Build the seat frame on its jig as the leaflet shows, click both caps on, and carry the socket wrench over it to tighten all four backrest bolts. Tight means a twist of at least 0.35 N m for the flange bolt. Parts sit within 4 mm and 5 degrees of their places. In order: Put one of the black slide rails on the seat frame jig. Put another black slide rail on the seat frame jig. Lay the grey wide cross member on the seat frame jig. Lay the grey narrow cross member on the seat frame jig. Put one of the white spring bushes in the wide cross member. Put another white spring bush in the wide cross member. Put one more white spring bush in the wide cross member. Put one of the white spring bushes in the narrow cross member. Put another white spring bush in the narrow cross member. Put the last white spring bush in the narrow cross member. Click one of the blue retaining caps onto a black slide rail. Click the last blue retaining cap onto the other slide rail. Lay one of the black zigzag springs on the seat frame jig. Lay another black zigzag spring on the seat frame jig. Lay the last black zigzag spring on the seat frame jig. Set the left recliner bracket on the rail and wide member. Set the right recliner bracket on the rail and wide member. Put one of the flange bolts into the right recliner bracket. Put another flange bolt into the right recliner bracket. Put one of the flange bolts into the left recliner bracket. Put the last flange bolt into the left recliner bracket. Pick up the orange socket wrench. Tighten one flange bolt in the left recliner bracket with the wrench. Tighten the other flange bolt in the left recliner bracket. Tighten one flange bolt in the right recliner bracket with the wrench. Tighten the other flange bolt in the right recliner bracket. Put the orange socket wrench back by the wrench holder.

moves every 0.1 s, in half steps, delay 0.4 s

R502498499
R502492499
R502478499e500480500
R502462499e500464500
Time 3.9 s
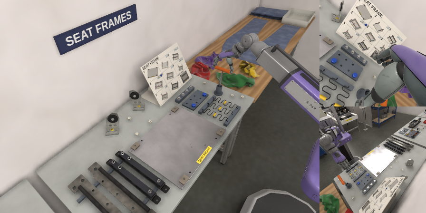C542 R585679521500600500421500562093t515490622i521603619m504605623r487605619l472601598e622636487

R503450501e499454503
R503446501e501448502
R502448499e500450500
R502458499e499458498
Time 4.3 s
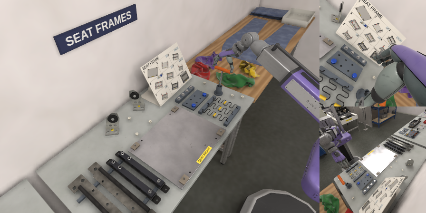C542 R585676521500600500421500562093t515490622i521603619m504605623r487605619l472601598e622634487

R502474499e500474500
hold
R502498499
hold
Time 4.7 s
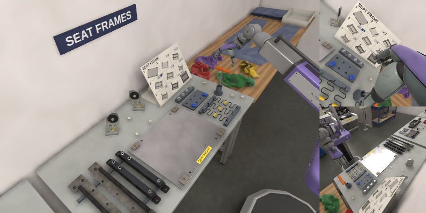C542 R585666521500600500421500562093t515490622i521603619m504605623r487605619l472601598e622624487

hold
hold
B500501500
B503506500
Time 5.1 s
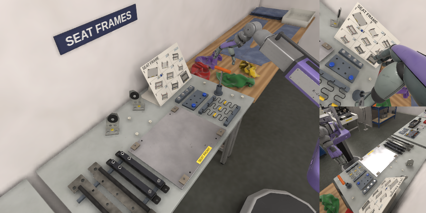C542 R585664521500600500421500562093t515490622i521603619m504605623r487605619l472601598e622621487

B507514500
B512524500
B517534500
B521542501
B525550501
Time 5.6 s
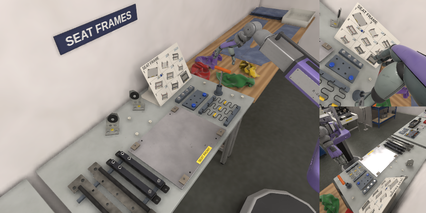C542 R585664521500600500421500562093t515490622i521603619m504605623r487605619l472601598e621621486

B527556500
B530561500
B531563501
B531564501
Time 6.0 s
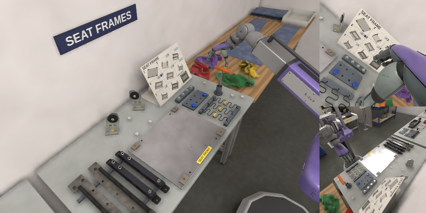C542 R571664515500600500421500562093t515490622i521603619m504605623r487605619l472601598e608621480

B531564500
B530561500
B528557501
B525552501
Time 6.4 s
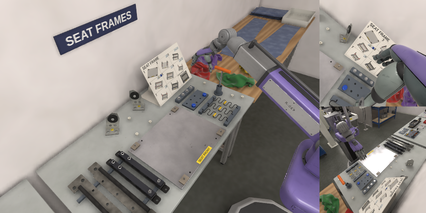C542 R546664503500600500421500562093t515490622i521603619m504605623r487605619l472601598e584621469

B522544500
B518537500
B514528500
B509518500
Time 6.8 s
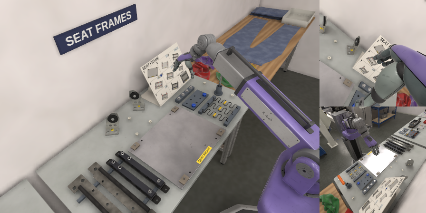C542 R521664490500600500421500561093t515490622i521603619m504605623r487605619l472601598e558621456

hold
hold
hold
R491512480500490500500t500503500i500497501m500497500r500497500l500498501 B500500500
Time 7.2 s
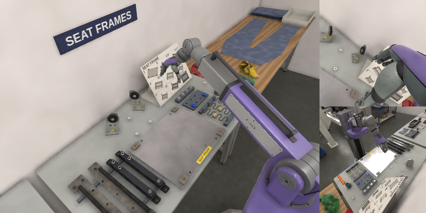C542 R505664482500600500421500561093t515490622i521603619m504605623r487605619l472601598e543621448

R481530458500478500500t500507500i500494502m500493500r500493500l500495503
R473546435500466500500t500510500i500491503m500490500r500490500l500493504
R468558422500458500500t500511500i500490503m500489500r500489500l500494503
R461568409500452500500t500511500i500489502m500489500r500489500l501493503
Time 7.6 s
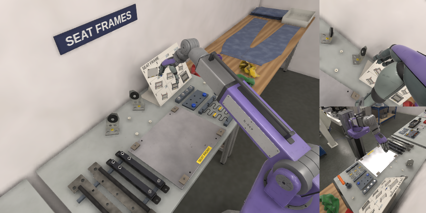C542 R504664482500600500421500561093t515490622i521603619m504605623r487605619l472601598e541621448

R459574404498448501500t500511500i500489501m500489500r500489500l501492503
R458576402498448501500t500510500i500489501m500489500r500489500l501491503
R458576402498448501500t500508500m500495500r500496500l500492503
R458576402498446501500t500504500i500498500m500499500r500496500l500498501
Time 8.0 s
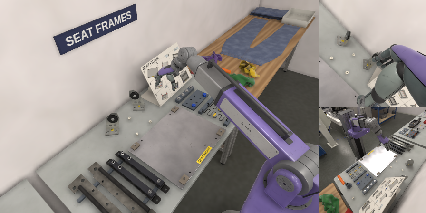C542 R498673470501600500410500543080t515500622i521595622m504595623r488595620l472595602e539628442

R457576401498446501500t501508499i500492499m500497499l500498501
R457576401498446501500t500494500i500501500m500498500r500499500l500501500
R458576402498448501500t500497500i500501500r500499500l500498500
R458576402498448501500t499499500i500502500
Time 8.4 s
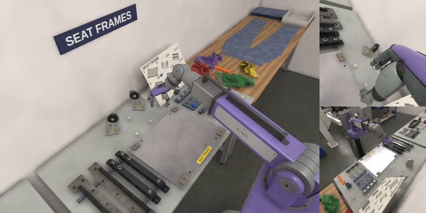C542 R491686453501600501401500513058t515511622i521583623m504584623r488584620l473587605e533641433

R458574402498448501500t501522496i499489499m500495499
R458574402498446501500t500501500i500501500m500499500l500504499
R459574404498446501500t500497500i500503500l500500501
R461570409497450499500m500503500
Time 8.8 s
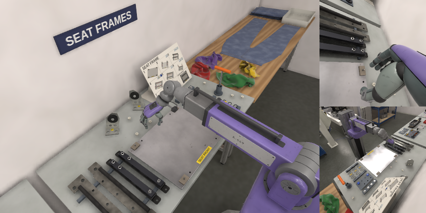C542 R480704431500600501404500471054t515512622i521580623m504581623r488582620l472584606e524655425

R465562419498456501500m500502500
R471550436500464500500t500499500m500501500l500499500
R481536453500474500500
R490520474
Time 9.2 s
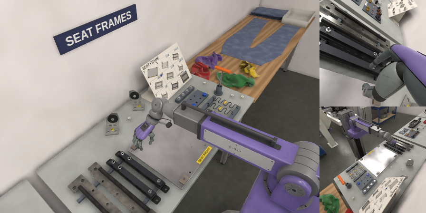C542 R472719411500600500421500438046t515518622i521579623m504579623r488581620l472585605e511667416

R497506490498496501500
hold
hold
R503498501
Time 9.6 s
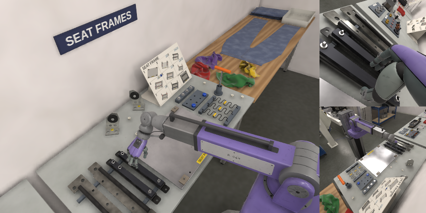C542 R465730397500600501440501420052t515514622i521581623m504581623r488581620l472583606e500676409

hold
hold
R503498501
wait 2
R501520502
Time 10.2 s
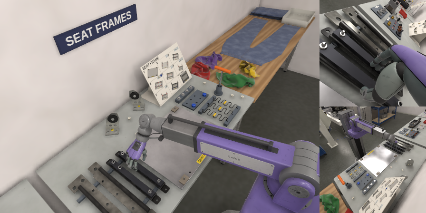C542 R465731396500600500441500419052t515514622i521581623m504581623r488581620l472583606e500678408

R498542501500498500500
R498550501
R500542500
R503532501
R504524500
R503512501
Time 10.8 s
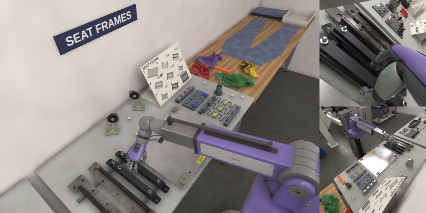C542 R464736396500600500442500419052t515514622i521581623m504581623r488581620l472583606e499681409

hold
hold
hold
Rt500503500i500496500m500497500r500496500l500497501
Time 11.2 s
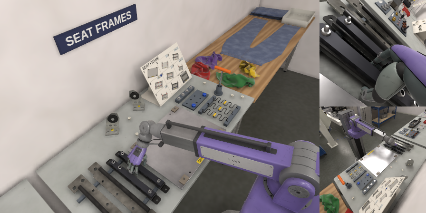C542 R464744396500600500442500419052t515514622i521581623m504581623r488581620l472583606e499688409

Rt500504500i500494500m500495500r500495500l500495501
Rr500495500
Ri500495500m500495500r500495500l500495501
Ri500496500m500495500r500494500l500495501
Rt500502500i500496500m500495500r500494500l500495501
Rt500502500i500501500m500498500r500494500l500495500
Rt500504500m500501500r500499500
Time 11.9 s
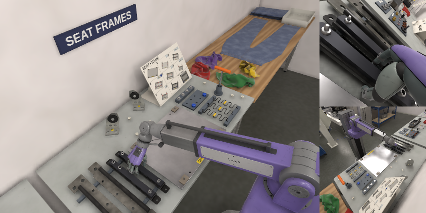C542 R464744396500600500442500419044t515517622i521576623m504577623r488577620l472579607e499688409

Rt500504500l500496500
Rt500505500l500494500
Rt500501500i500499500m500499500r500498499l501500500
Rt502522493i500487498m500492498r500495499
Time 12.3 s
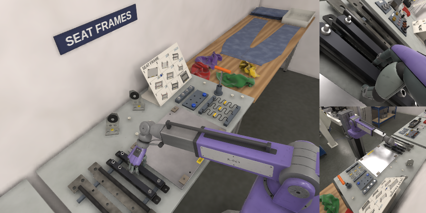C542 R464744396500600500442500419040t515519622i521574623m504573623r488572620l472574608e498688409

Rt505541481i499475495m500486496r500492498
Rt508552467i499468490m501482494r501490498l500502500
Rt507551468
R503494501t508552467i499467489m501481493l500498500
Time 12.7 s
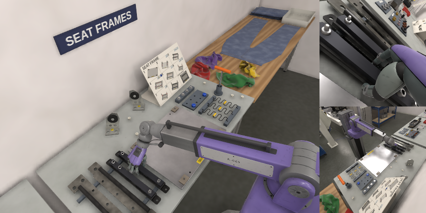C542 R464744396500600500442500419038t515522622i521576623m504575623r487573620l472567608e499688409

R505472502
R512448505m500480493r501489497l500498500
R541434521t508551466i506467490
R570440537
R591454548500502500500t500550467i504465489r500494499
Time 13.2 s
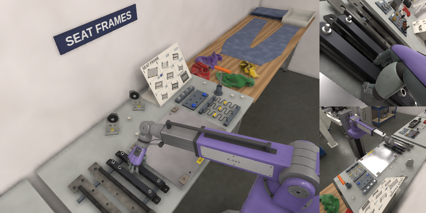C542 R464744396500600500442500418033t516525621i519573623m504573623r488572620l473571608e499688409

R590474547500502500500t499551466i494467489m501483494r500494499
R570500537
R548516524i501466489m502482493r501492498
R523514513i493468490
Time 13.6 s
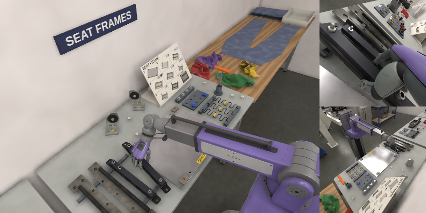C542 R472734400500600500442500419032t523525622i527573623m504571623r488569619l473569608e506680411

Rt508553466i489472491l500496500
R502494499
Rt511554465i493471490l501496500
hold
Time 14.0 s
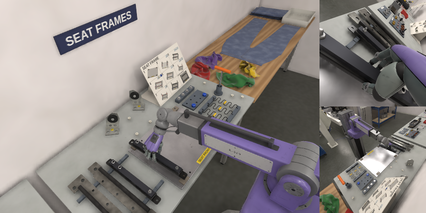C542 R485733407499600500441500419033t516523622i530571623m504572623r488572620l473569608e519679417

hold
R503494501497502499500t511554465i495470489l502499500
R504496500495504498500
R504496500493504499500
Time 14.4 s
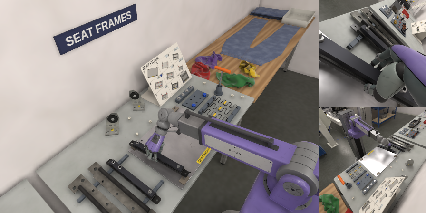C542 R487735408500600500441500419033t512523622i525571623m504572623r487573620l472569608e519680417

R504496498491504500500i495468489l500501500
R502500499493502499500
R503504501495502498500
Rt509554465i488468488
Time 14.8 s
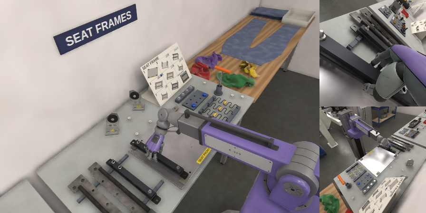C542 R487735408501600498440499420033t514523622i526571623m504572623r488572620l474568608e519681418

R503496501
hold
Rt511554464i495467488l499500500
hold
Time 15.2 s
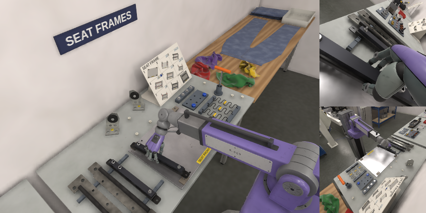C542 R487736408501600494439496421033t515523622i533569622m505572623r488573620l474569608e519683420

R502494499500498500500
R502494499499496498500l500499500
R502496499t503552465m501484494l500498500
R503500501497498499500
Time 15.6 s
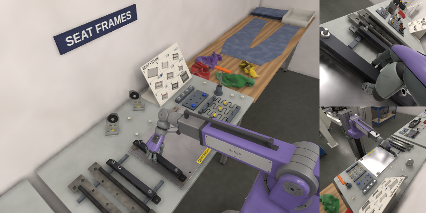C542 R487737408502600493439495421033t515523622i522572623m504571623r488571620l474569608e519683420

R503504501
R503504501
R502502499t501552465l499501500
R502502499
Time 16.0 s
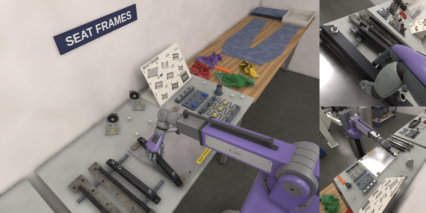C542 R487737408503600492440495420032t523525622i521574623m504570622r488566619l473568608e518683420

R503504501
R504504500t501552466l500499500
R504502500
hold
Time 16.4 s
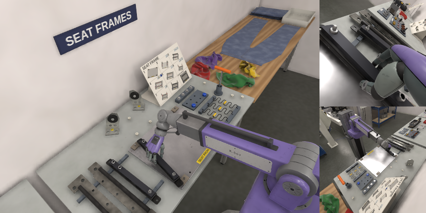C542 R487739408503600491440495420032t522525622i521574623m504570622r488567619l473567608e518686421

Rt501552466l500501500
hold
hold
R505496504500496500500m501483493l500499500
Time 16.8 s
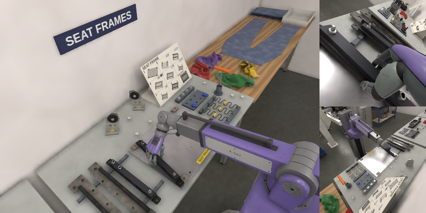C542 R487741408503600491440495420032t520524622i521574623m504571623r488568619l472567608e518687421

R508496507500492500500
R512496509500490500500
R512496509500490500500t500551466l500501500
R512496509501492502500
R511498508501492502500
R510498506t499550467m502482493r501495499l500498500
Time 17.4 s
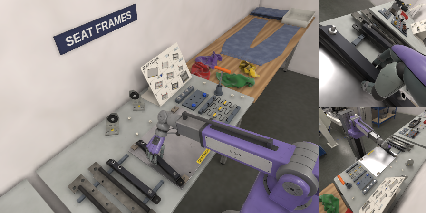C542 R487741408503600491442495419033t519525622i521574623m504571623r488568619l473567608e518687422

hold
hold
Rt497550468l500502500
hold
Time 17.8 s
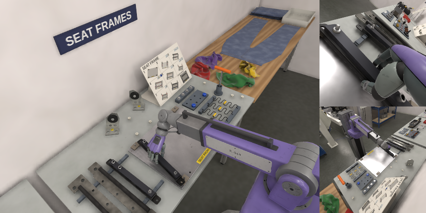C542 R489741410502600491446494416032t520526621i519575623m503571623r488568619l473568608e518687424

R503498501500494500500
R499498498500490500500m501481493l500498500
R495498496500486500500
R494498494502486499500
R493498495502486499500t496550467l500502500
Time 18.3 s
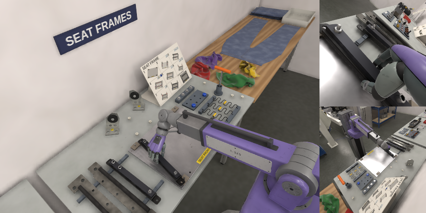C542 R489741410502600491446494416032t520526621i519575623m504571623r488567619l473568608e518687424

R494498497500486500500
R496498497500488500500
R499498498i502462488l500499500
R502498499500494500500
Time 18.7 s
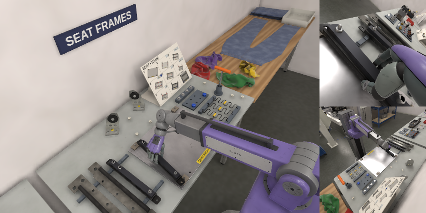C542 R488741409503600492451495413032t520526621i519575623m504571623r488567619l473566608e516687424

hold
R501494502500500500500
Rt498550468m503480492l500502500
R500494500
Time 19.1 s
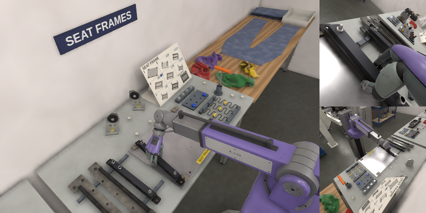C542 R487741409504600492455495411032t519526621i516575623m503571623r488567619l473568608e513687423

hold
hold
hold
R497494495500494500500
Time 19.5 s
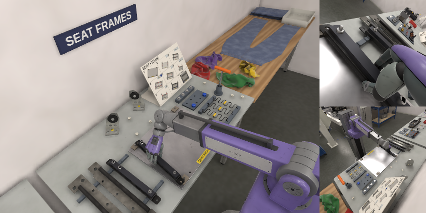C542 R487741409504600492454495411032t518526621i514575622m503572623r488567619l473568608e513687423

R492492490498490501500
R490494490498486501500t498551467i505463488m501481493
R490496490498486501500
Rt497551467r500498500
Rt495552466i499463488m501485494r499500501
Rt495553466i498465489r499495499
